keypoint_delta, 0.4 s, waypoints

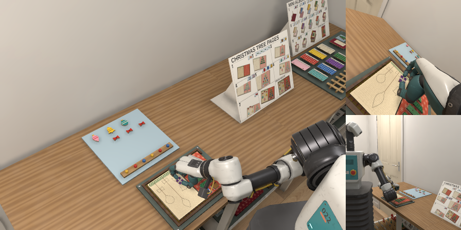R 108 938 617, -16 98 10, -82 -19 54, 7, tips 18 31 107, 18 61 108, 7 45 63, -10 42 56, -22 42 51. Base. Camera 1008, 6 71 70, 100 -9 0

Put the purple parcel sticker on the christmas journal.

R505498500493498503506501495t499505496i501493496m500499501r500501500l500500500 B451525407
